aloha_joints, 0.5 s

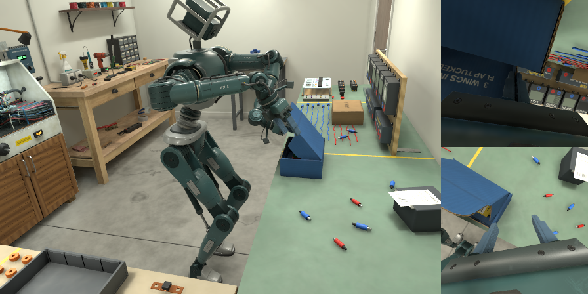R joints 119 80 -115 114 87 -61 -9, 483 -351 206, 49 16 -85, 63 -74 23, 68. L joints 96 -16 -130 94 -150 91 138, 500 -83 100, 95 4 -31, -6 100 -5, 2. Torso joints 370. Base. Camera 610 -1419 607, -31 87 -39, 95 31 -8
[1.675, -0.274, -2.271, 1.634, -2.621, 1.581, 2.406, 0.02, 2.081, 1.391, -2.006, 1.985, 1.523, -1.073, -0.154, 0.62, 0.370, 0.000, 0.000, 0.000]

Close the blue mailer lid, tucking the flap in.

[1.669, -0.278, -2.273, 1.624, -2.619, 1.579, 2.404, 0.00, 2.085, 0.934, -1.973, 1.573, 1.829, -1.435, -0.819, 0.62, 0.372, 0.000, 0.000, 0.000]
